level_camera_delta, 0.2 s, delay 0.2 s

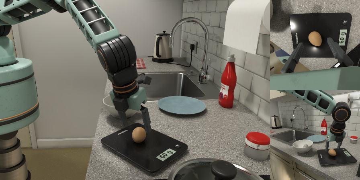R 3 315 601, 21 95 23, 82 -4 -57, 71. Camera 387, 0 32 95, 100 0 0

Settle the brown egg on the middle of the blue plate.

R501497500497484498500
